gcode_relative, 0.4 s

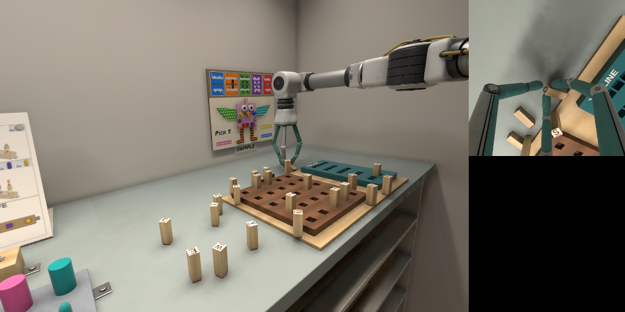R 759 -307 31, 0 0 -100, -100 -9 0, 17, tips 0 -14 199, 14 7 199, -13 7 200. Base. Camera 183 303 258, 81 -53 -23, -56 -83 -5

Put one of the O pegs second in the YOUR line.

G91 G1 X-18.0 Y-1.7 Z13.4 A0.0 B0.0 C0.0 S13.7
M100 (index) -1.0 0.0 0.3
M100 (middle) 0.3 1.0 -0.8
